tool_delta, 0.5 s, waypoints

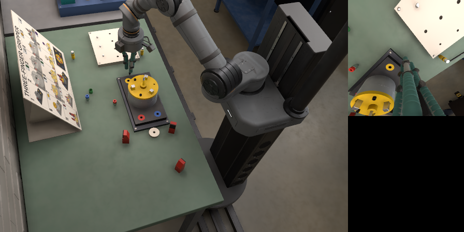R -55 1088 978, -1 100 0, -34 0 94, 15. Base. Camera 1138, 10 82 56, 99 -12 0

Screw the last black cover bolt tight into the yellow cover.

R500500525500500496500 B500500500
